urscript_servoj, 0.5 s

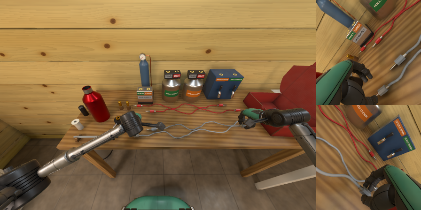R joints -5 45 17 113 35 -70 -3, 455 -454 67, 1 -25 -97, 100 5 -1, 13, tips 15 34 124, 23 61 125, 6 61 125, -10 42 56, -22 42 51. L joints 37 35 -55 124 7 -102 55, 429 114 65, 0 22 -97, -100 -4 -1, 39, tips 15 -20 125, 24 -75 126, 6 -74 126, -10 -40 66, -21 -39 60. Torso joints 266. Base. Head 0 38. Camera 130 0 524, 72 0 -69, 0 -100 0
servoj([-0.0848, 0.7776, 0.2941, 1.9735, 0.6081, -1.2294, -0.0445]) # right
rq_move(222) # right
set_thumb([0.015, 0.034, 0.124]) # right
set_index([0.023, 0.061, 0.125]) # right
set_middle([0.006, 0.061, 0.125]) # right
set_ring([-0.010, 0.042, 0.056]) # right
set_little([-0.022, 0.042, 0.051]) # right
servoj([0.6405, 0.6050, -0.9686, 2.1716, 0.1242, -1.7745, 0.9639]) # left
rq_move(151) # left
set_thumb([0.015, -0.020, 0.125]) # left
set_index([0.024, -0.075, 0.126]) # left
set_middle([0.006, -0.074, 0.126]) # left
set_ring([-0.010, -0.040, 0.066]) # left
set_little([-0.021, -0.039, 0.060]) # left
set_torso([0.266])
set_base([0.000, 0.000, 0.0000])
set_head([0.0006, 0.6637])

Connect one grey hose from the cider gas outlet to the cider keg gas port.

rq_move(255) # right
set_thumb([0.018, 0.058, 0.114]) # right
set_index([0.021, 0.049, 0.121]) # right
set_middle([0.005, 0.049, 0.120]) # right
set_ring([-0.010, 0.041, 0.057]) # right
set_little([-0.021, 0.042, 0.051]) # right
servoj([0.6162, 0.6062, -0.9860, 2.1429, 0.0956, -1.7346, 0.9800]) # left
rq_move(174) # left
set_thumb([0.015, -0.025, 0.125]) # left
set_index([0.024, -0.070, 0.126]) # left
set_middle([0.006, -0.070, 0.126]) # left
set_base([0.000, 0.000, 0.0002])
set_head([0.0013, 0.6627])
